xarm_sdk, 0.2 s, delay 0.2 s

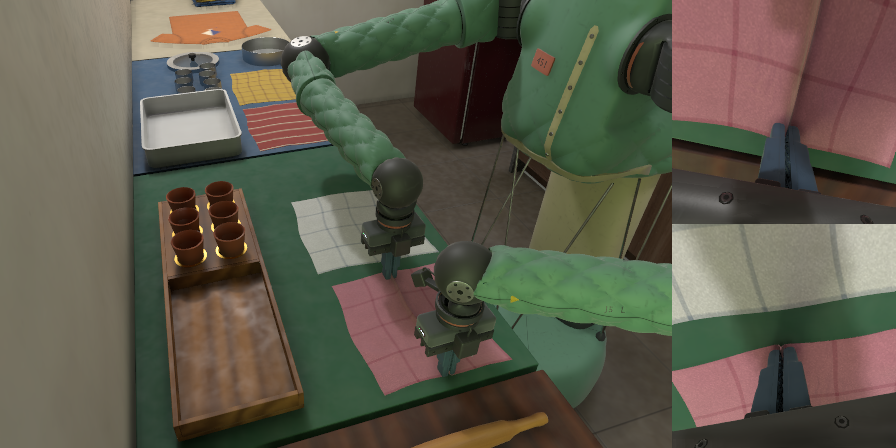R 647 143 14, 0 0 -100, -99 13 0, 2. L 682 379 14, 0 0 -100, -99 13 0, 2. Base. Camera 1078 771 709, -35 -71 -61, -90 44 0
right.set_servo_cartesian([646.8, 142.8, 13.6, -180.0, 0.0, -97.6])
right.set_gripper_position(16)
left.set_servo_cartesian([681.8, 379.5, 13.6, 179.9, -0.1, -97.6])
left.set_gripper_position(15)
base.move(0.0, 0.0, 0.0)

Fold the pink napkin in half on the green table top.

right.set_servo_cartesian([616.1, 147.7, 74.6, -180.1, -0.1, -97.6])
right.set_gripper_position(32)
left.set_servo_cartesian([649.9, 383.7, 74.5, 179.8, -0.1, -98.0])
left.set_gripper_position(0)
